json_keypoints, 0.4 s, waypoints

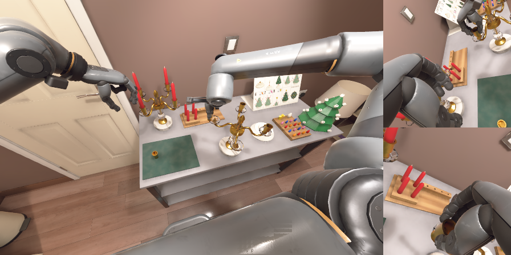R 509 -214 279, 0 -3 -100, 93 -38 1, 20, tips 17 28 123, 25 64 124, 6 66 124, -14 43 56. L 509 102 410, 2 -1 -100, -48 88 -2, 39, tips 17 -19 124, 26 -75 125, 6 -75 125, -13 -40 67. Base. Head -16 50. Camera 124 -21 685, 62 -18 -77, -27 -96 0
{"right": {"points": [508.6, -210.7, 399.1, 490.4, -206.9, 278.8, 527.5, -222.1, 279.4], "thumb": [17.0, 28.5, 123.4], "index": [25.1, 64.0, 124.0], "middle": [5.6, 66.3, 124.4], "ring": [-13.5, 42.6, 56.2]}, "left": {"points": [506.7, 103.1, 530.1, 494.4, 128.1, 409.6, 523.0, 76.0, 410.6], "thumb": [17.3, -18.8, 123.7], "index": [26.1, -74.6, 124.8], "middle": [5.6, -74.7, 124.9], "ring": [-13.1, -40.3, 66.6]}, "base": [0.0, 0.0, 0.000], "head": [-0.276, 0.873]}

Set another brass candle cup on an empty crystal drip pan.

{"right": {"points": [516.0, -263.9, 396.4, 504.3, -263.0, 276.3, 527.7, -272.7, 276.6], "thumb": [18.7, 45.3, 118.4], "index": [24.1, 57.1, 122.1], "middle": [5.6, 56.5, 120.6], "ring": [-13.4, 42.6, 56.2]}, "left": {"points": [506.7, 102.9, 530.1, 494.4, 128.0, 409.6, 523.1, 75.9, 410.5], "thumb": [17.3, -18.9, 123.7], "index": [26.2, -74.7, 124.7], "middle": [5.6, -74.8, 124.9], "ring": [-13.2, -40.5, 66.6]}, "head": [-0.278, 0.873]}
